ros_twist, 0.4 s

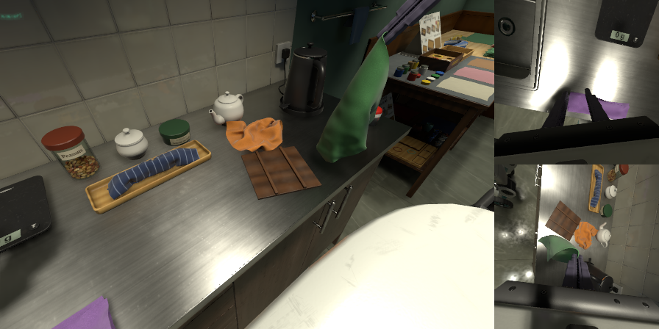R 336 -580 1255, 50 15 -85, 87 -4 50, 2. L 456 294 1054, -1 0 -100, 34 -94 -1, 42. Base. Head -40 42. Camera 134 -54 1359, 57 -48 -67, -64 -77 0

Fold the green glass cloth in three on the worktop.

right_twist: {linear: {x: 0.048, y: 0.196, z: 0.095}, angular: {x: 0.19, y: 0.20, z: 0.06}}
right_gripper: {position: 0.004}
left_twist: {linear: {x: 0.000, y: 0.000, z: 0.000}, angular: {x: 0.00, y: 0.00, z: 0.00}}
left_gripper: {position: 0.042}
cmd_vel: {linear: {x: 0.000, y: 0.000}, angular: {z: 0.000}}
head: {pan: 0.00, tilt: 0.00}
